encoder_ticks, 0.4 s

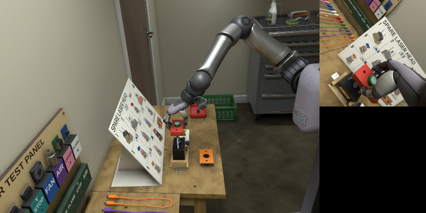R joints 135 24 40 103 -93 -44 79, 556 -59 169, -1 0 -100, 100 -5 -1, 41, tips 13 11 105, 18 66 106, 3 65 105, -10 63 102. Torso joints 749. Base. Camera 586 770 734, 3 -87 -49, -100 2 -10
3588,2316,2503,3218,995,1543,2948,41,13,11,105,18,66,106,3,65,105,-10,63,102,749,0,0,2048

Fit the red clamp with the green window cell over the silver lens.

3561,2309,2487,3219,965,1571,2976,26,12,29,102,18,55,104,3,60,104,-11,61,102,749,0,0,2048
